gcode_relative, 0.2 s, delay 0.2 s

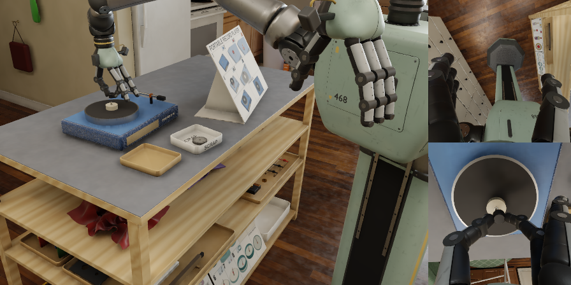R 424 -710 136, -3 5 -100, -48 88 6, 13, tips 0 -17 144, 23 84 143, 0 14 146, -23 78 145. L 396 115 379, 0 0 -100, 0 -100 0, 126, tips 0 76 145, 23 -74 147, 0 -74 147, -23 -74 147. Camera 860 457 573, -53 -72 -45, -82 58 3

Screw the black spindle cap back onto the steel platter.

T1 G91 G1 X-0.3 Y0.1 Z0.4 A0.0 B0.0 C0.0 S0.6
T2 G91 G1 X-0.5 Y0.1 Z0.2
